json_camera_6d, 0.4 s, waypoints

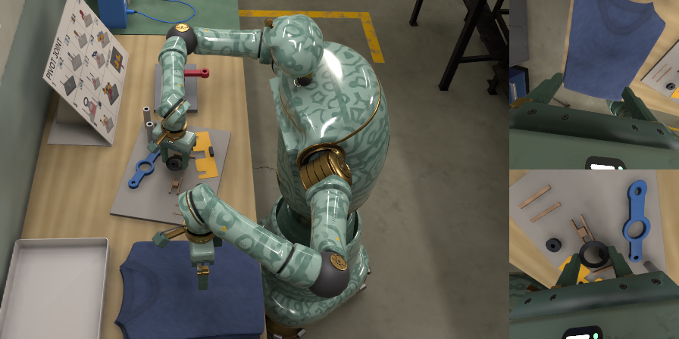R -226 -23 1665, -8 64 76, -93 -32 17, 52. L -121 204 1301, -7 63 77, -15 -77 62, 110. Base. Camera 2164, 7 -63 -77
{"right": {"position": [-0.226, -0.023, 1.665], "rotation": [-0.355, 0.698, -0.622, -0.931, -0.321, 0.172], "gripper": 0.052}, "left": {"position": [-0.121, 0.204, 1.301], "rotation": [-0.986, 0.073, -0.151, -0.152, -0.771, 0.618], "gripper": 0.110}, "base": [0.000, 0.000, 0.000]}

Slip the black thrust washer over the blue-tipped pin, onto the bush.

{"right": {"position": [-0.235, -0.168, 1.715], "rotation": [-0.355, 0.701, -0.618, -0.932, -0.320, 0.173], "gripper": 0.043}, "left": {"position": [-0.120, 0.203, 1.301], "rotation": [-0.986, 0.073, -0.151, -0.152, -0.771, 0.619], "gripper": 0.110}, "base": [0.000, 0.000, 0.000]}
